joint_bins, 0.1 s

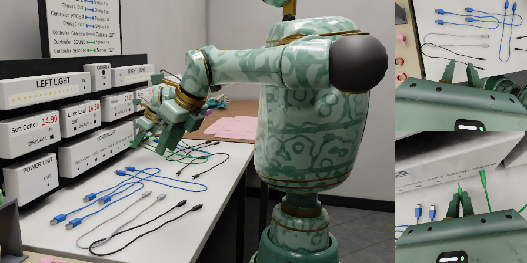R joints 73 34 -84 96 66 -90 103, 581 -174 68, 51 -9 -85, -17 -99 0, 9. L joints 90 103 -86 139 104 -67 27, 362 351 202, 43 -26 -87, -50 -87 1, 28. Torso joints 333. Base. Camera 198 1179 425, 11 -97 -22, -99 -11 0

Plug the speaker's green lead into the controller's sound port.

128 128 128 127 128 129 126 0 128 128 128 128 128 128 128 65 128 128 128 128
